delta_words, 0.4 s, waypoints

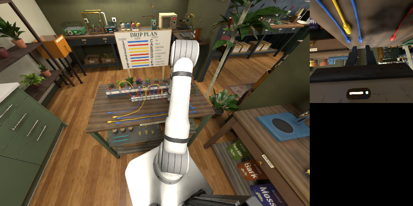R 294 667 553, 76 64 13, -16 -1 99, 20. Base. Head -26 49. Camera 719, 0 75 66, 100 0 0

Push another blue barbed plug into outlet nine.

R right 33 down 32 away 5 tipaway 0 B500500500
